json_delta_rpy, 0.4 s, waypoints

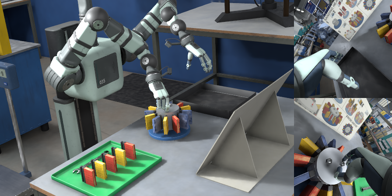R 456 -37 102, 1 1 -100, 83 -56 0, 12, tips 14 22 90, 14 57 92, 5 36 62, -8 34 55. L 442 243 184, 0 1 -100, -100 4 0, 81, tips 13 10 103, 18 -89 104, 3 -89 105, -11 -90 102. Base. Camera 1416 -1276 784, -60 71 -37, 79 61 -9

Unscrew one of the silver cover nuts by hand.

{"right": {"position": {"x": -1.2, "y": -0.1, "z": -0.8}, "rotation": {"roll": 0.0, "pitch": 0.1, "yaw": -10.9}, "grip": 0.16, "thumb": {"thumb_x": 0.0, "thumb_y": 0.6, "thumb_z": 0.0}, "index": {"index_x": -0.2, "index_y": 0.7, "index_z": 0.1}, "middle": {"middle_x": 0.4, "middle_y": 0.2, "middle_z": -0.4}, "ring": {"ring_x": 0.0, "ring_y": 0.4, "ring_z": -0.1}}, "left": {"position": {"x": 0.0, "y": -0.8, "z": 0.1}}}
